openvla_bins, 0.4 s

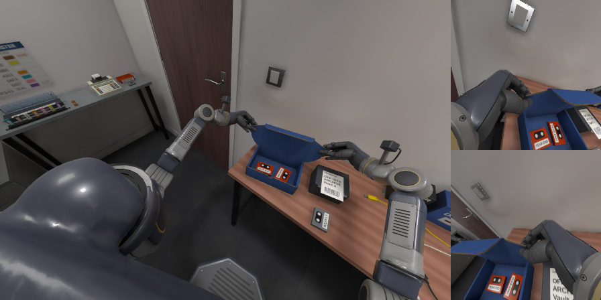R 379 2 585, -72 -1 69, 55 -61 56, 0, tips 15 39 124, 20 53 125, 4 53 125, -12 51 122, -28 50 109. L 132 -99 678, 79 60 13, -41 68 -62, 0, tips 15 -40 124, 20 -53 125, 4 -54 125, -13 -53 122, -28 -50 109. Base. Camera 601, 0 -67 -74

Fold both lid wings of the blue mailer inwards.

121 134 122 129 165 169 0 128 128 128 128 128 128 128 128 128 128 128 128 128 128 128 125 137 121 129 91 88 0 128 128 128 128 128 128 128 128 128 128 129 127 128 129 128 128 128 128
